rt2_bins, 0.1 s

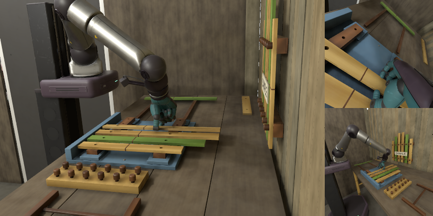R 458 -264 32, 0 -14 -99, -2 99 -14, 19, tips 17 23 107, 18 70 107, 6 45 63, -10 42 56, -22 42 51. Base. Camera 730 -1173 362, -26 93 -26, 96 26 -5

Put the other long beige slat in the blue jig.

0 128 128 128 128 128 128 202 128 126 128 128 130 128 128 128 128 128 128 128 128 128 128 128 128 128
